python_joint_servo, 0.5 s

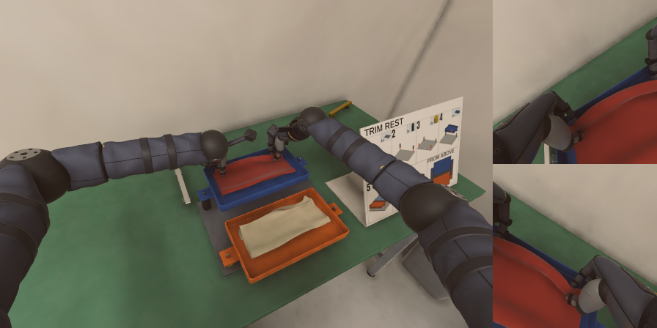R joints 67 17 -66 58 63 -54 12, 704 -56 91, -6 11 -99, 89 45 -1, 4, tips 15 31 124, 16 55 126, 6 43 68, -10 41 62, -22 40 56. L joints 77 29 -93 91 41 -77 100, 626 113 91, 5 -12 -99, -89 -45 1, 4, tips 15 -30 124, 16 -56 125, 7 -43 70, -10 -41 61, -22 -39 56. Torso joints 752. Base. Head 3 45. Camera 131 4 616, 71 4 -71, 5 -100 0
right.servo_j([1.165, 0.302, -1.151, 1.019, 1.096, -0.949, 0.206])
right.gripper.move(0.004)
right.move_thumb(0.015, 0.031, 0.124)
right.move_index(0.016, 0.055, 0.126)
right.move_middle(0.006, 0.043, 0.068)
right.move_ring(-0.010, 0.041, 0.062)
right.move_little(-0.022, 0.040, 0.056)
left.servo_j([1.352, 0.500, -1.628, 1.584, 0.718, -1.346, 1.743])
left.gripper.move(0.004)
left.move_thumb(0.015, -0.030, 0.124)
left.move_index(0.016, -0.056, 0.125)
left.move_middle(0.007, -0.043, 0.070)
left.move_ring(-0.010, -0.041, 0.061)
left.move_little(-0.022, -0.039, 0.056)
torso.move(0.752)
base.move(0.000, 0.000, 0.000)
head.move(0.053, 0.785)

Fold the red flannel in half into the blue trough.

right.servo_j([1.166, 0.300, -1.151, 1.015, 1.096, -0.948, 0.204])
right.gripper.move(0.013)
right.move_thumb(0.015, 0.028, 0.124)
right.move_index(0.015, 0.067, 0.125)
right.move_middle(0.006, 0.043, 0.075)
right.move_ring(-0.010, 0.041, 0.065)
right.move_little(-0.021, 0.039, 0.059)
left.servo_j([1.350, 0.500, -1.628, 1.583, 0.717, -1.344, 1.743])
left.gripper.move(0.014)
left.move_thumb(0.015, -0.028, 0.125)
left.move_index(0.014, -0.070, 0.126)
left.move_middle(0.007, -0.043, 0.074)
left.move_ring(-0.010, -0.041, 0.065)
left.move_little(-0.021, -0.039, 0.059)
